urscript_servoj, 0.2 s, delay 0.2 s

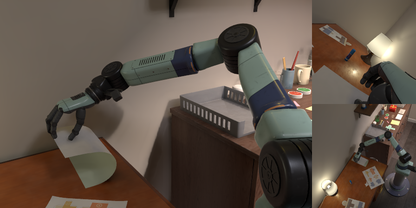R joints 26 66 64 75 3 46 -82, 613 260 882, 3 38 -93, 5 92 38, 34, tips 15 23 124, 21 72 125, 4 72 125, -13 70 122, -28 73 109. Camera -248 457 1278, 81 -49 -34, -52 -85 -1
servoj([0.4551, 1.1531, 1.1256, 1.3045, 0.0556, 0.8017, -1.4393])
rq_move(165)
set_thumb([0.015, 0.023, 0.124])
set_index([0.021, 0.072, 0.125])
set_middle([0.004, 0.072, 0.125])
set_ring([-0.013, 0.070, 0.122])
set_little([-0.028, 0.073, 0.109])

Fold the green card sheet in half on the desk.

servoj([0.5277, 1.2437, 1.1932, 1.3283, 0.0910, 0.7926, -1.5358])
rq_move(197)
set_thumb([0.015, 0.029, 0.125])
set_index([0.021, 0.067, 0.125])
set_middle([0.004, 0.066, 0.125])
set_ring([-0.013, 0.063, 0.122])
set_little([-0.028, 0.065, 0.109])
